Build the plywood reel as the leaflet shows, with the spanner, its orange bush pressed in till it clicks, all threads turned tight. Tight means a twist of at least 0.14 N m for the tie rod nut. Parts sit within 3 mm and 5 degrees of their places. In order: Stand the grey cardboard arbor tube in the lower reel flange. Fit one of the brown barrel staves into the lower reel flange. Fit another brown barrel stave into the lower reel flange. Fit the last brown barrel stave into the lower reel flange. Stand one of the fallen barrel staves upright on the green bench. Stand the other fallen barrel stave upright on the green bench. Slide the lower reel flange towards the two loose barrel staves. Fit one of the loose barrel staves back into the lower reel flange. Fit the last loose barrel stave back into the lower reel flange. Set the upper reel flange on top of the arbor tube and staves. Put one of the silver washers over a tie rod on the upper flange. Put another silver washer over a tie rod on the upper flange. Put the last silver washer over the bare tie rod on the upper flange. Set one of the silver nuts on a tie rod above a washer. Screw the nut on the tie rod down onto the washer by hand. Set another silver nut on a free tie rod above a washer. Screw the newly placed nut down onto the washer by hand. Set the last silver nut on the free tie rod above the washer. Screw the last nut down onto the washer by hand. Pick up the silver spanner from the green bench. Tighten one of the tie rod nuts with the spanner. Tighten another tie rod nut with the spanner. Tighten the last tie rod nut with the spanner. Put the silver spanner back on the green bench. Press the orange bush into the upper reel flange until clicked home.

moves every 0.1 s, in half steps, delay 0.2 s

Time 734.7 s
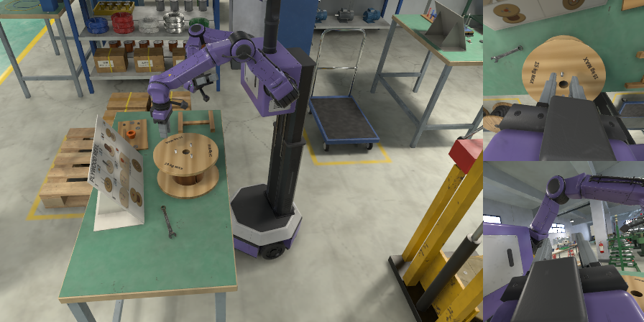C541 R478686605562455435422480440050e449680719 L429719540500600500515500599028e504630558

R544572578487464602500
R522588579492464603500
R500598577495464603500
R474604580501466604500
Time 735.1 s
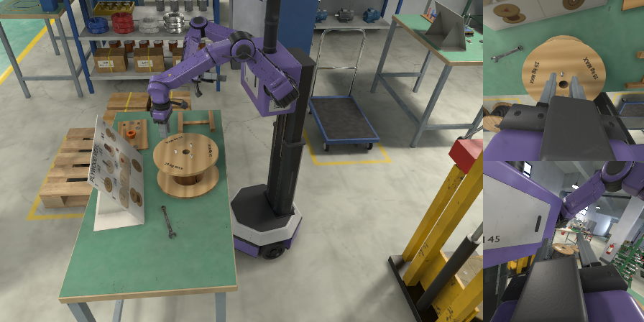C541 R486694616585485449451443434050e452670721 L429719540500600500515500599028e504630558

R450606578506468605500
R424602581511470604500
R401594581516472604500
R378582581518476603500
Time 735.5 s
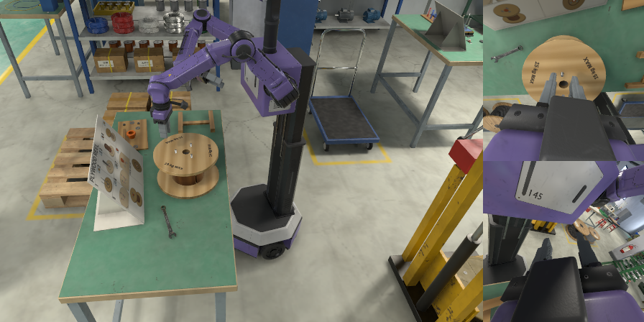C541 R482710628587534465500429430050e456662724 L429719540500600500515500599028e504630558

R362566581522478602500
R351546579524482598500
R344526580526486594500
R346508576525492587500
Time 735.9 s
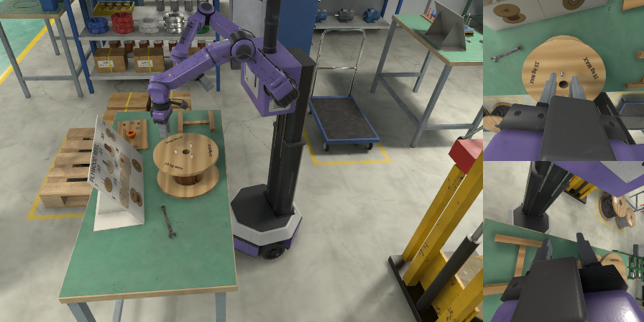C541 R464722640560578480544447427050e461656727 L429719540500600500515500599028e504630558

R353492573525496580500
R375484561522498567500
R405480547518498552500
R435484531514500534500
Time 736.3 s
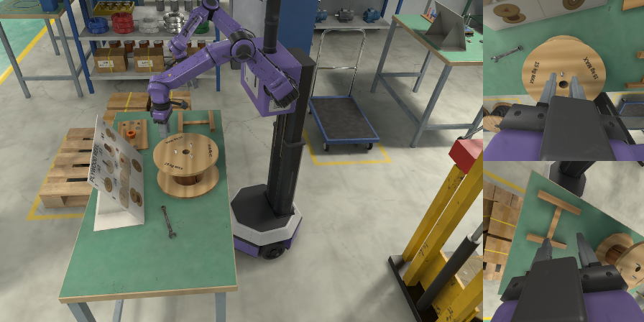C541 R441724652519598493564482426050e466651730 L429719540500600500515500599028e504630558

R465490517508500519500
R483496508
hold
hold
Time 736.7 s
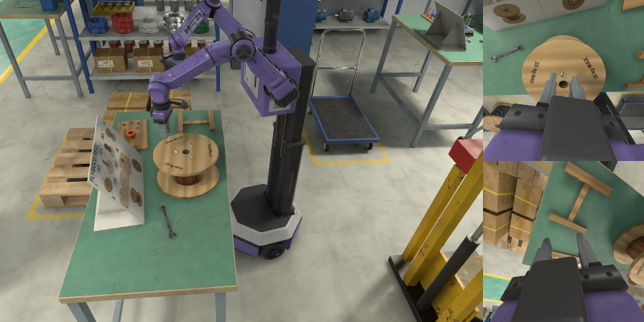C541 R431722657501600500566499425050e467650730 L429719540500600500515500599028e504630558

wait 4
R500502500
hold
hold
hold
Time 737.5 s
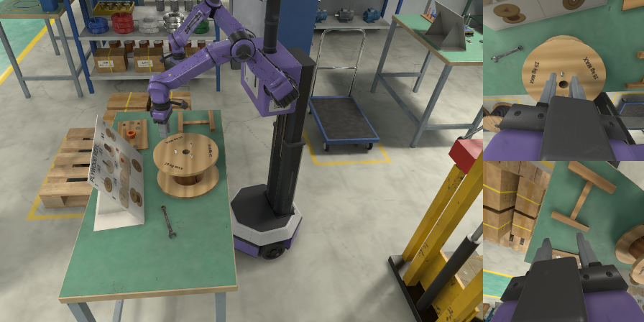C541 R430722657500600500566500425050e467650730 L429719540500600500515500599028e504630558

hold
B500500502
B500500510
B500500521
R499500496 B500500533
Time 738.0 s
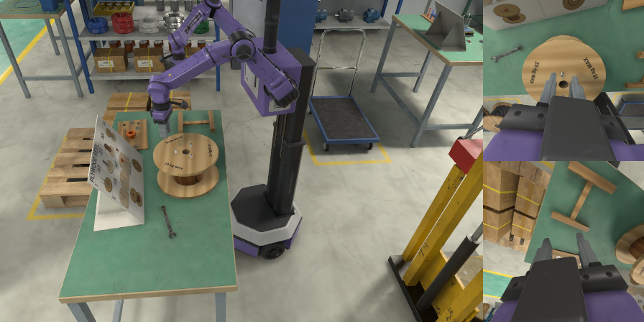C541 R430722656500600500567500426050e466650730 L429719539500600500514500599028e504630557

L502500496 B500500543
L503500495 B500500552
B500500560
R502500499 L503500498 B500500568
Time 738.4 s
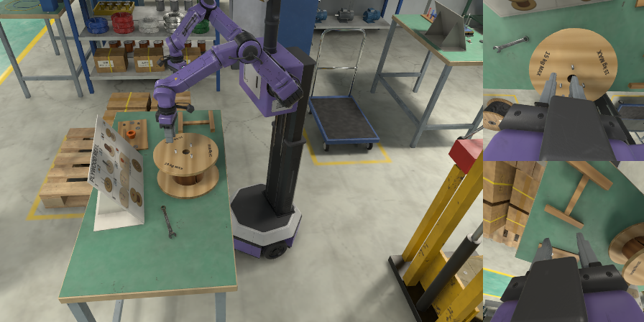C541 R428722644500600500574500433050e455650719 L439719528500600499504501600028e514630552

R502500499 B500500574
B500500579
B500500581
L502500499 B500500583
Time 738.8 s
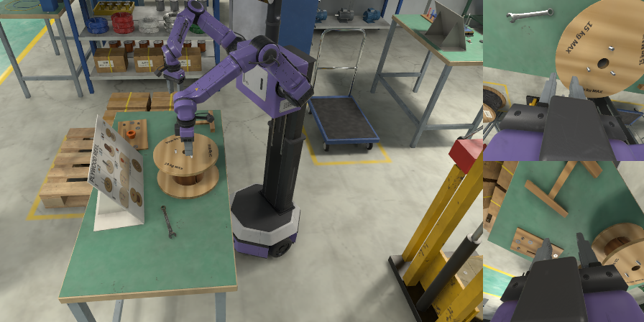C541 R429722616500600500587500451050e440650697 L466719505500600500481500598028e531630547

B500500582
B500500581
B500500578
B500500573
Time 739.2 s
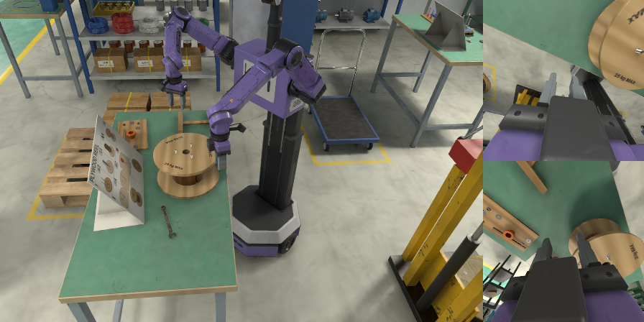C541 R435722591500600500596500471050e428650669 L495719491500600500461500592028e553630545

B500500566
B500500559
B500500550
B500500540
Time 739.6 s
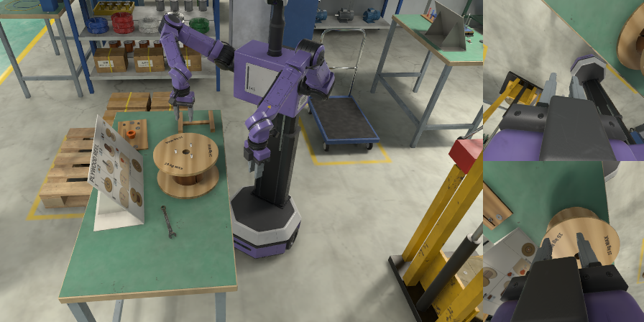C541 R448722566500600500600500493050e423650644 L529719482500600500442500581028e570630547

L497498502 B500500530
R497500502 B500500519
L496500501
L496500501
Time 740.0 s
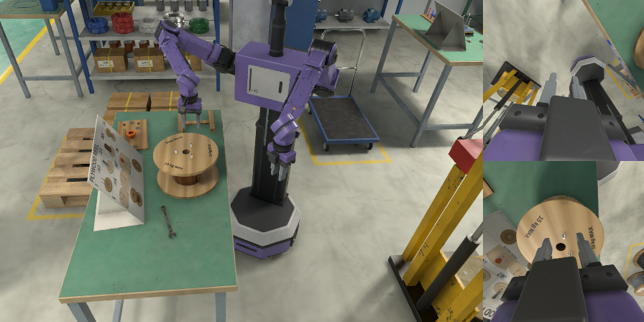C541 R455722557500600500600500502050e423650632 L543719481500600500434500575028e578630549

R497500502
hold
hold
hold
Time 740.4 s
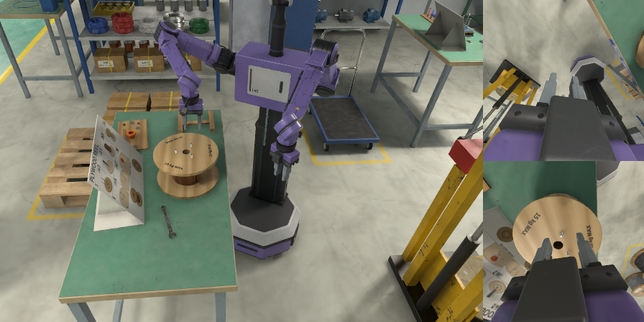C541 R455722557500600500600500503050e422650633 L543719481500600500434500575028e578630549

R497478502500506500500
R490458510500512500500
R470448526500522500500
R451458544500532500500
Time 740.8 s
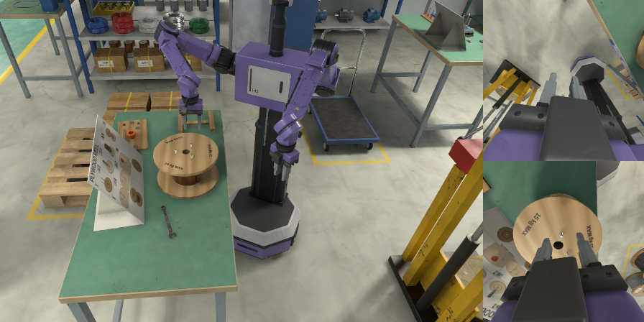C541 R454721557500600500600500501050e423649634 L543719481500600500434500575028e578630549

R426484564500540500500
R408510580500546500500e465592601
R396530590502550499500e460642608
R391542594503554500500e468676604
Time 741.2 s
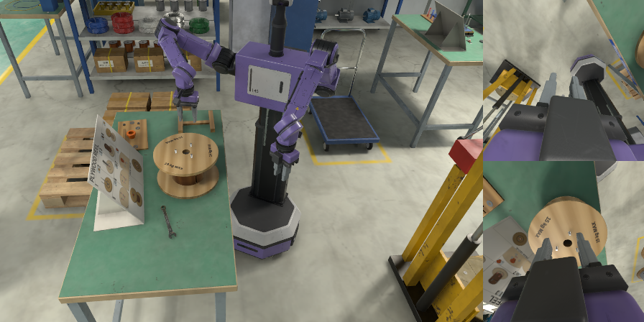C541 R446715564500600499599500484050e420654646 L543719481500600500434500575028e578630549

R389548595503558500500
R388548597502560503500
R388548597502562503500
R389548598502562503500
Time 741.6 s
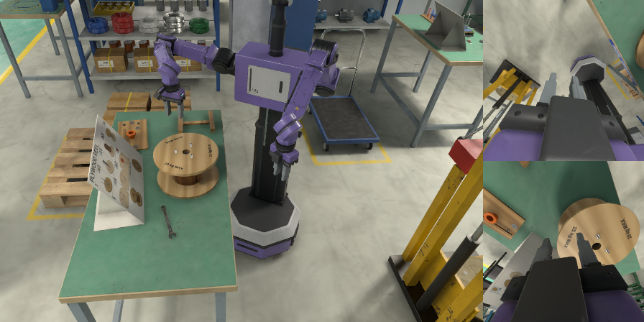C541 R429721578501600499590498457050e416682662 L543719481500600500434500575028e578630549

R387548599504562502500
R386548601504562502500
R386548601503560500500e545554554
R387548599503558500500e543542551
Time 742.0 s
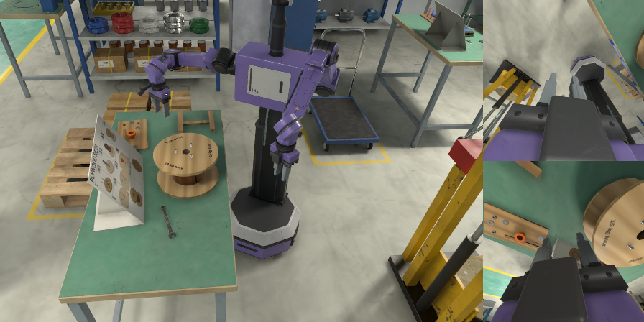C541 R410729594501600499568499427050e423702673 L543719481500600500434500575028e578630549

R389552598501554502500
R394556594502552503500
R409572582502546503500
R428582564504540502500
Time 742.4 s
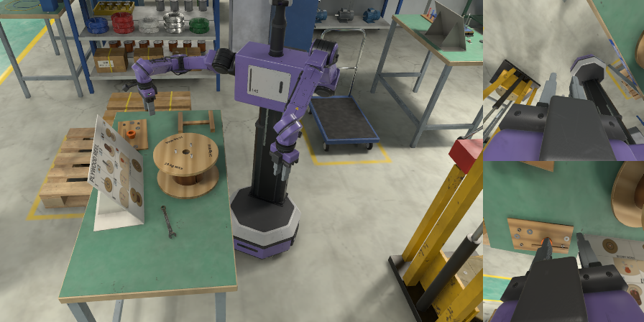C541 R394736607501600499547498412050e429709680 L543719481500600500434500575028e578631549

R454580542503530500500
R475566523501520502500e522542495
R490542510
hold
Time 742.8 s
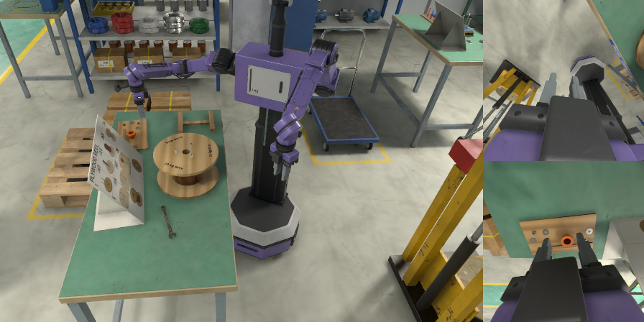C541 R383747617501600500527500404050e433715681 L543719481500600500434500575028e578630549

hold
R498502501
hold
hold
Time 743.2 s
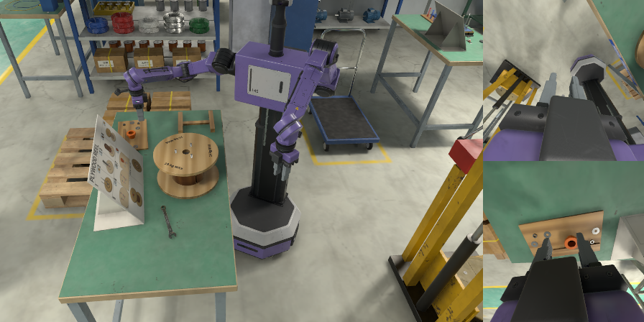C541 R383751617500600500524500403050e434718680 L543719481500600500434500575028e578630549

hold
hold
R498494504500500500484
R493492511
R483506521e502492509
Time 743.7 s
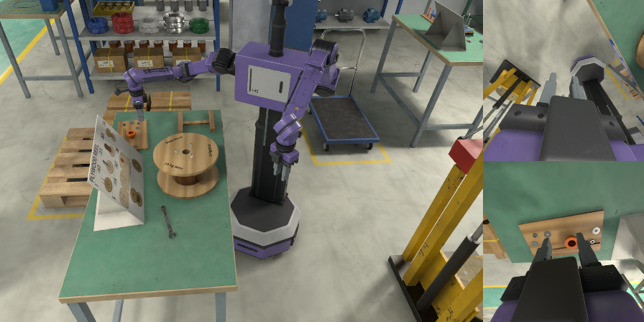C541 R382751618500600500524500403050e434718680 L543719481500600500434500575028e578630549

R470526534e506500508
R457552549e515518503
R449572558
R454582554e517526499
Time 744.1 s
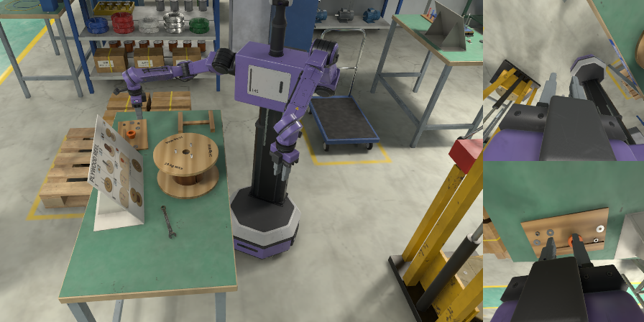C541 R377755623500600500524500403034e435718681 L543719481500600500434500575028e578630549

R464582544e513520500
R478570527
R488554514
R497534505
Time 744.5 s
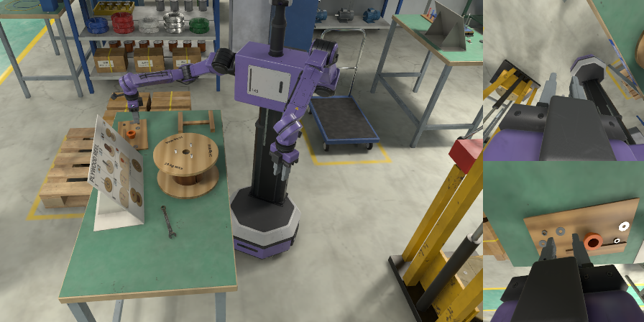C541 R372767630501600500524500403034e437721681 L543719481500600500434500575028e578631549

hold
R500506500
hold
hold
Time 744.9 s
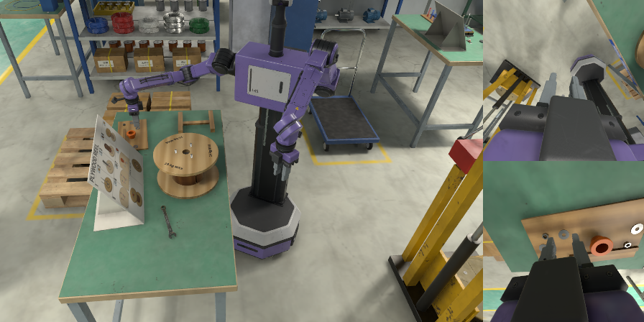C541 R371771630500600500524500403034e438723681 L543719481500600500434500575028e578631549

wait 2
R502514499500502500497
R502528499
R502536499e500496503
R500532500e499492506
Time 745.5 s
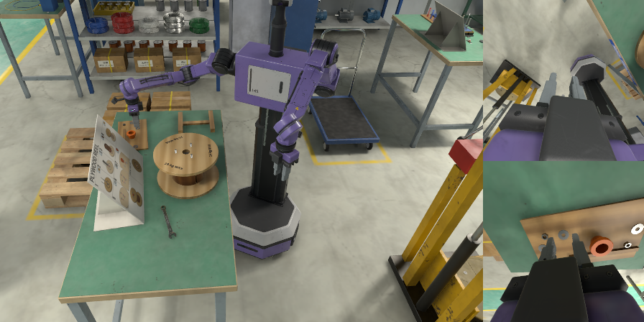C541 R372773630500600500524500403031e438723681 L543719481500600500434500575028e578631549

R500526500
R501518502
R501512502
hold
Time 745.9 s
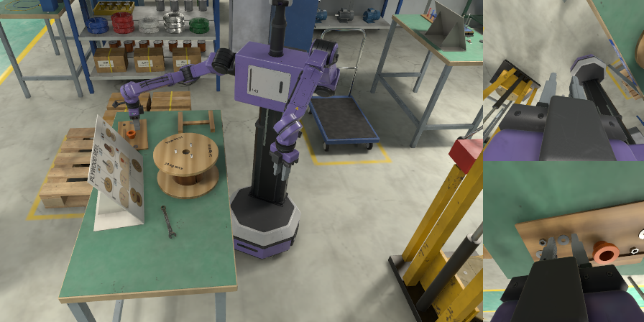C541 R371777630500600500523500403031e438722681 L543719481500600500434500575028e578630549

hold
hold
R500502500500500500496
hold
R502502499500500500496
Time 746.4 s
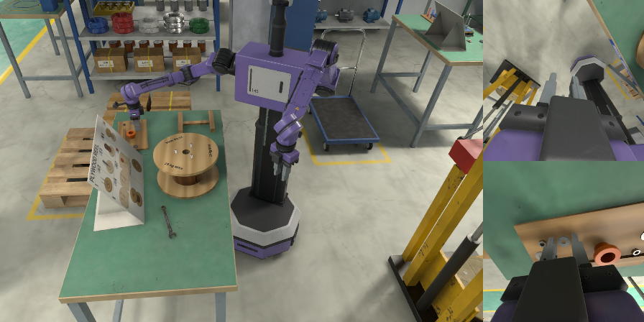C541 R372777630500600500523500403031e438722681 L543719481500600500434500575028e578630549

hold
R500502500500500500496
R500502500
R500502500500500500496
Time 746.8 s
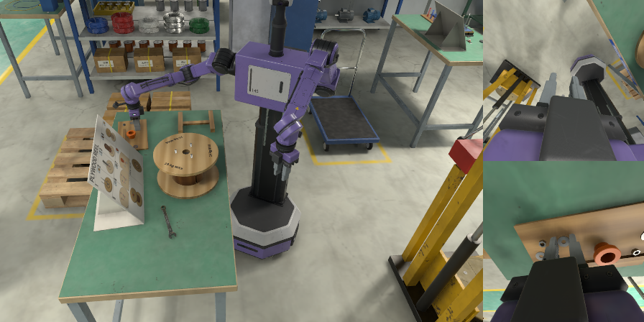C541 R372777630500600500523500403023e438722681 L543719481500600500434500575028e578630549

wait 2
R502478499
R503450495
R514416479e487470510
R529396459e481462508
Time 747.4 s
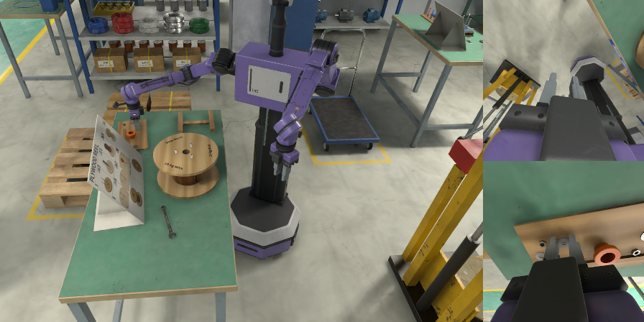C541 R372776630500600500523500403023e438721682 L543719481500600500434500575028e578630549

R548396432e473458501
R566410409e465452495
R576426394e460450485
R583436386
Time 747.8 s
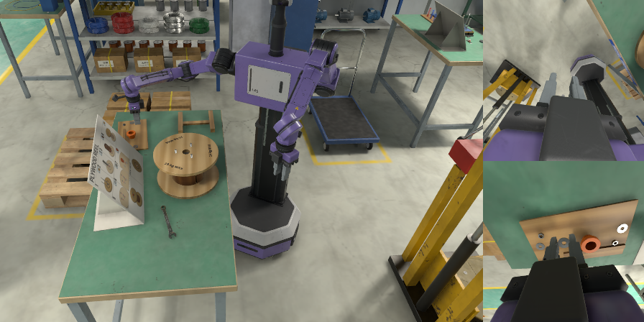C541 R376761623499600500523500403023e435715683 L543719481500600500434500575028e578630549

R585440382
R586440383
R588440382
R588442382
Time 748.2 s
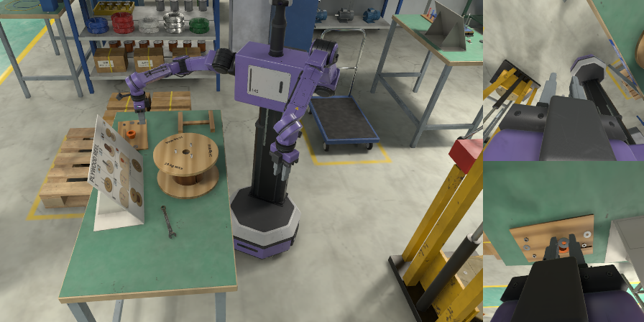C541 R389751606499600500523501403023e427705678 L543719481500600500434500575028e578630549

R587442381
R585442382
R585440382
R585440382
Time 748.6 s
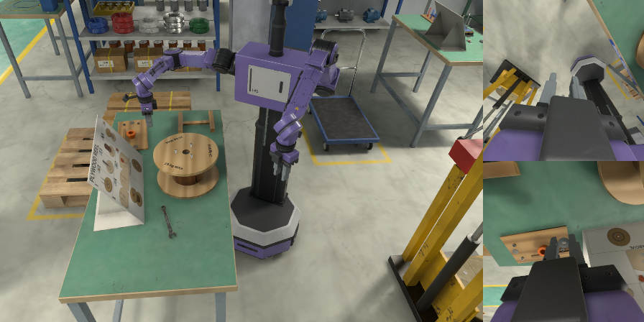C541 R402742587499600501523501403023e418690667 L543719481500600500434501575028e578630549

R587440381
R587440381
R587440381
R587442381
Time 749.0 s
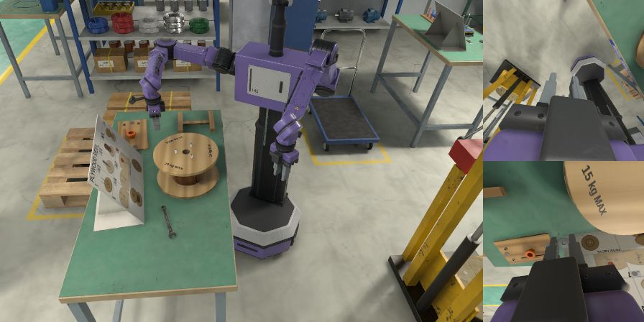C541 R415733569500600501524501403023e415671650 L543719481500600500434501575028e578630549

R583448383
R581460390
R568490408
R553522428
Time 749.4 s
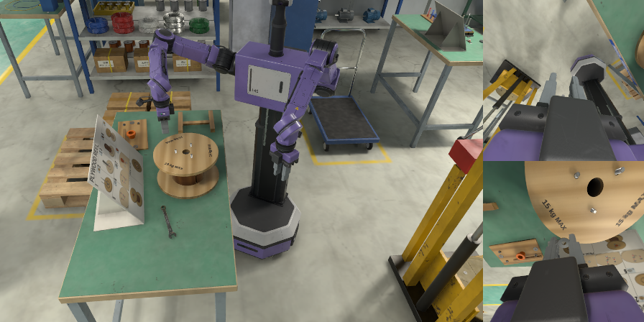C541 R428724551500600501523501403023e419657631 L543719481500600500434501575028e578630549

R532542454
R517546474
R507534489
hold
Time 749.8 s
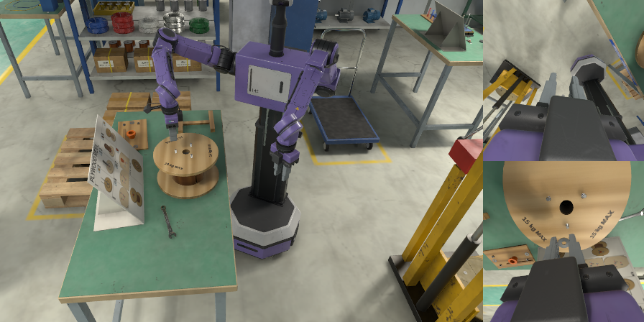C541 R437727541500600501523501403023e423655621 L543719481500600500434500575028e578630549

hold
hold
hold
hold
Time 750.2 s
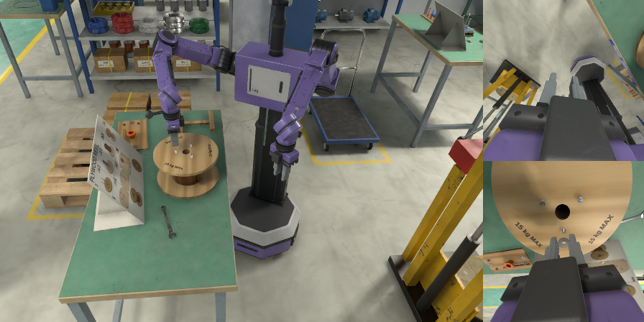C541 R437730540500600500523500403023e423656620 L543719481500600500434500575028e578630549

hold
R500500500
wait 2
R502516499
R504532499e495516494
R504544499
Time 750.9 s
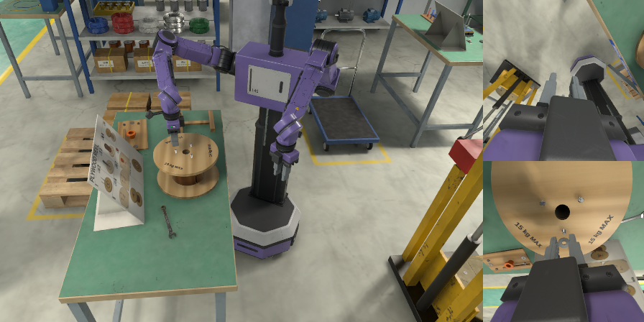C541 R437731540500600500523500403023e423656620 L543719481500600500434500575028e578630549

R506544498
R504536499
R504528499
R501522502
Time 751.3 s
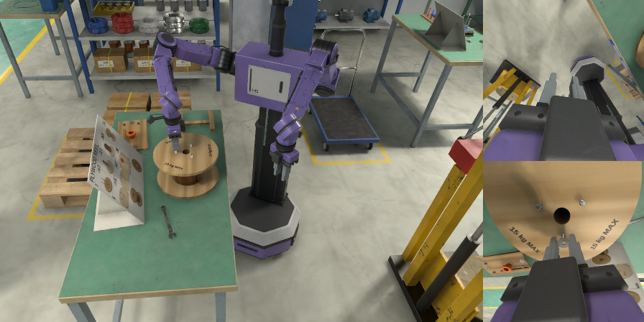C541 R438738539500600500523500403023e422658618 L543719481500600500434500575028e578630549

R501520502
R501524502
R502524499
R502518499
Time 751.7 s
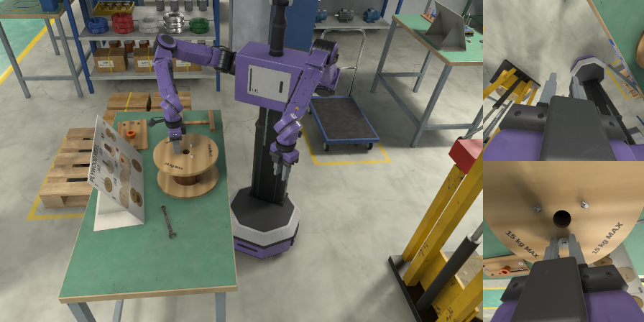C541 R438741540500600500523500403023e422659618 L543719481500600500434500575028e578630549

hold
hold
hold
R500502500
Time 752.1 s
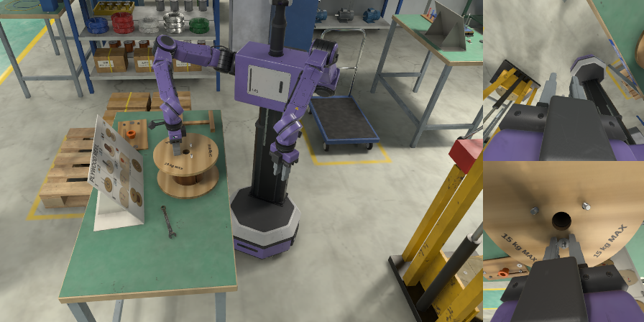C541 R438742539500600500523500403023e422660617 L543719481500600500434500575028e578630549

hold
R500502500500500500510
R500502500500500500508
R500498500
R500482500
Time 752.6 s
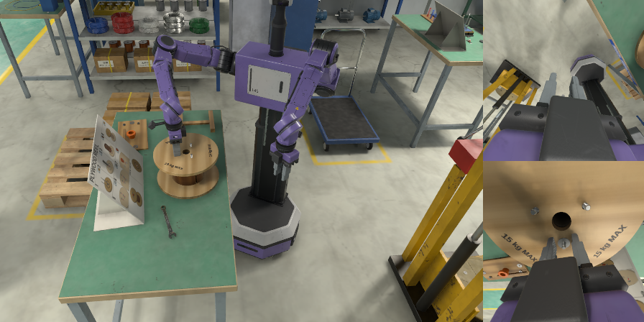C541 R438742539500600500523500403031e422660617 L543719481500600500434500575028e578630549

R500458503500500500503
R497434510
R492420522e495480539
R482436548
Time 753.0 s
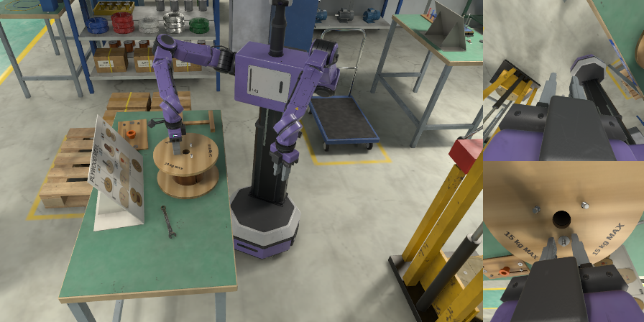C541 R438738540500600500523500403034e422658619 L543720481500600500434500575028e578630549

R469460573
R457492600
R449514617
R443530624
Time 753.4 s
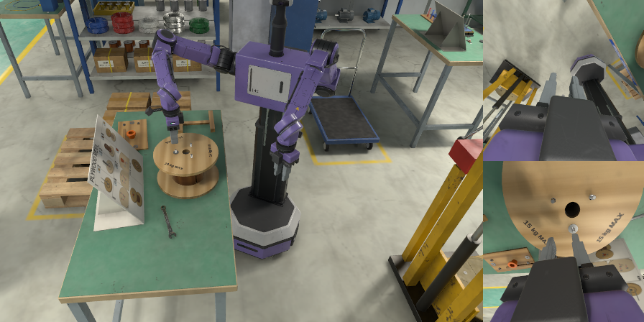C541 R434730549500600499523500403034e419658630 L543719481500600500434500575028e578630549

R438536625
R428540618
R418542609
R403544597
